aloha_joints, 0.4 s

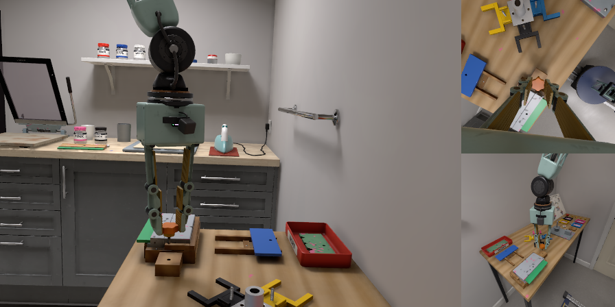R joints -13 44 111 0 25 -101, 738 168 111, 1 0 -100, -91 -41 -1, 35. Torso joints 243. Base. Camera 834 -568 368, 3 99 -15, 100 -3 4
[-0.232, 0.771, 1.934, 0.003, 0.429, -1.765, 0.20, 0.243, 0.000, 0.000, 0.000]

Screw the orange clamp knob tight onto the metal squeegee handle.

[-0.266, 0.751, 1.931, 0.006, 0.458, -1.981, 0.14, 0.243, 0.000, 0.000, 0.000]
